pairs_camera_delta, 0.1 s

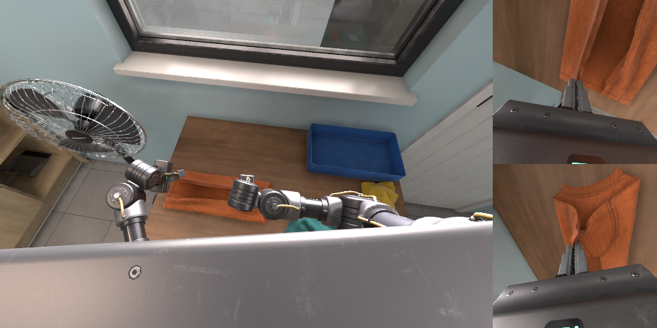R 4 98 742, 6 7 100, -10 99 -6, 3. L -295 55 801, 6 11 99, -14 98 -10, 2. Base. Camera 799, 0 -48 -88

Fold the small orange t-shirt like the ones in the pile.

R: position x=-4 y=+29 z=-4 rotation rx=+4.0 ry=+0.9 rz=-0.5 grip=-2 | L: position x=-3 y=+19 z=-2 rotation rx=+5.0 ry=+0.9 rz=-0.5 grip=+3 | base forward=+0 left=+0 turn_left=+0.0
